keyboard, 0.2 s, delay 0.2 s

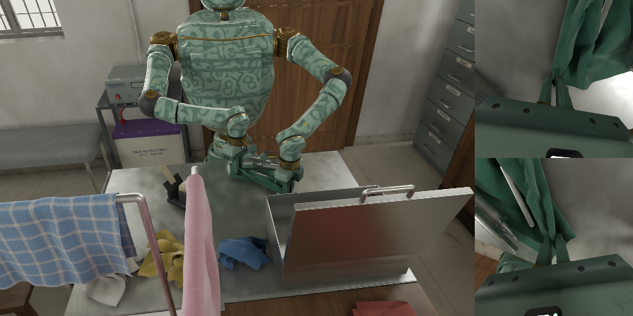R -21 748 953, -1 100 -1, -63 -1 -77, 9. L 147 755 823, 1 100 0, 59 -1 81, 10. Base. Camera 769, -2 59 81, 100 3 0

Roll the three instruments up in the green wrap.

L> x4
